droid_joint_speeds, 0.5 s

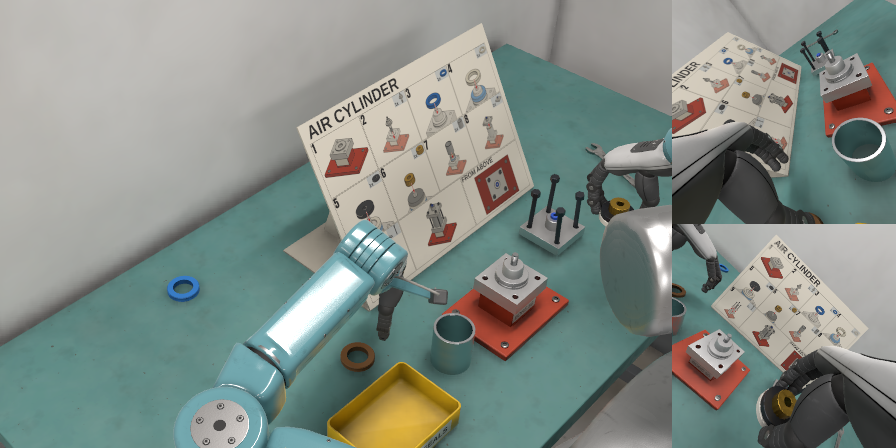R joints 150 68 -106 133 89 -75 54, 465 -235 172, 0 0 -100, 98 22 0, 42, tips 15 18 125, 24 75 126, 6 75 125. L joints 108 44 -82 114 76 -66 32, 547 98 82, 0 0 -100, -76 65 0, 64, tips 15 -8 124, 21 -86 125, 4 -86 125. Torso joints 151. Base. Camera -159 617 1005, 64 -40 -66, -52 -85 0

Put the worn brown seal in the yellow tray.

[0.00, 0.00, 0.00, 0.00, 0.00, 0.00, 0.00, 0.71, 0.000, 0.000, 0.000, 0.000, 0.000, 0.000, 0.000, 0.000, 0.000, -0.11, 0.22, 0.01, -0.01, 0.06, 0.10, -0.27, 0.33, 0.000, 0.000, 0.000, 0.000, 0.000, 0.000, 0.000, 0.000, 0.000, 0.000, 0.000, 0.000, 0.000]
